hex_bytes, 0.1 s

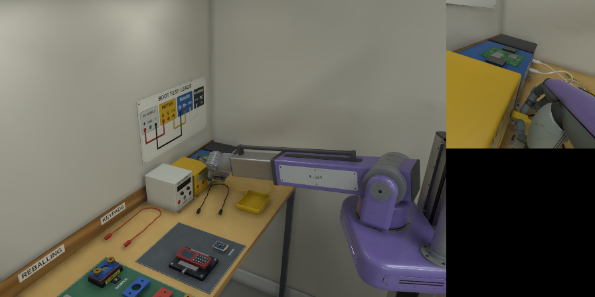R -53 815 1436, -36 90 23, 53 -1 85, 0, tips 17 37 104, 19 60 104, 7 32 70, -8 29 64, -17 31 57. Base. Camera 845, 0 41 91, 100 0 0

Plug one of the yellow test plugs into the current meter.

800800800800800800FEB8027D681A80081D800800800800800800800800800800800800800
